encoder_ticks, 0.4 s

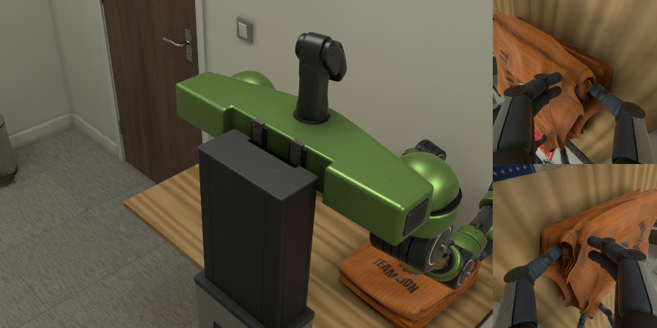R joints -5 38 61 -2 -92 -162, 625 -152 869, -53 12 -84, -82 19 55, 38, tips 0 -28 145, 12 27 147, -12 27 146. L joints -13 43 51 -3 -88 -155, 635 68 869, -53 -11 -84, 82 17 -55, 38, tips 0 28 145, 12 -27 147, -12 -27 146. Torso joints 615. Base. Camera -716 -625 2109, 56 60 -58, 73 -68 0
1988,2479,2737,2022,1004,206,38,0,-28,145,12,27,147,-12,27,146,1902,2539,2628,2016,1051,281,38,0,28,145,12,-27,147,-12,-27,146,615,0,0,2048

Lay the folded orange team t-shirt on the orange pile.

1993,2474,2756,2010,1033,201,63,0,-42,145,12,38,147,-12,38,146,1904,2527,2660,1997,1075,279,64,0,44,145,12,-38,147,-12,-38,146,615,0,0,2048
